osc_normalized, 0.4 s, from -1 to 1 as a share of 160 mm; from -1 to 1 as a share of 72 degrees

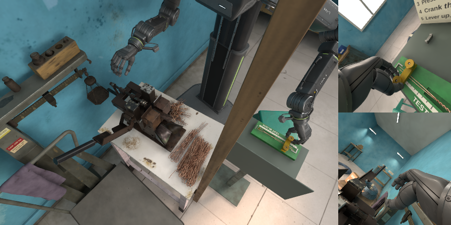R 536 -83 285, 64 18 -74, 72 20 67, 35, tips 12 15 105, 18 63 106, 3 63 105, -10 64 102, -23 65 92. L 152 563 79, -1 -9 -100, -12 -99 9, 17, tips 16 -23 104, 19 -53 105, 4 -52 105, -8 -34 48, -18 -34 43. Base. Camera 771 460 925, -33 -38 -87, -73 69 -2

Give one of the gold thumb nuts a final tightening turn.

[0.000, 0.000, 0.000, 0.000, 0.000, 0.000, 0.12, 0.000, 0.000, 0.000, 0.000, 0.000, 0.000, 0.000, 0.000, 0.000, 0.000, 0.000, 0.000, 0.000, 0.000, 0.000, 0.002, -0.001, 0.001, 0.001, 0.000, -0.030, 0.93, -0.016, 0.002, 0.005, 0.000, 0.000, 0.000, 0.000, 0.000, 0.000, 0.000, -0.005, -0.006, 0.000, 0.000, 0.000, 0.000, 0.000, 0.000]
